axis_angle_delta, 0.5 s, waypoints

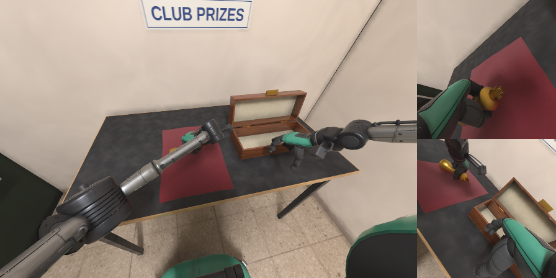R 402 -365 106, 0 0 -100, 94 34 0, 78, tips 15 0 124, 24 93 126, 6 93 125, -10 40 66, -22 39 59. L 555 -42 30, -4 17 -99, -92 -40 -3, 1, tips 15 -39 122, 23 -57 123, 6 -52 124, -10 -43 56, -22 -41 51. Base. Camera 139 -17 518, 69 -16 -70, -19 -98 2

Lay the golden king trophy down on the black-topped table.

right position: 0.0 0.0 0.0; gripper: 7.8; thumb: 0.0 -0.1 0.0; index: 0.0 0.0 0.0; middle: 0.0 0.0 0.0; ring: 0.0 0.0 0.0; little: 0.0 0.0 0.0
left position: 0.0 0.0 -0.1; rotation: -0.97 0.26 0.02 0.4; gripper: 0.5; thumb: 0.0 0.3 0.0; index: 0.0 -0.3 0.0; middle: 0.0 -0.2 0.0; ring: 0.0 0.0 0.0; little: 0.0 0.0 0.0
base: 0.0 0.0 0.0
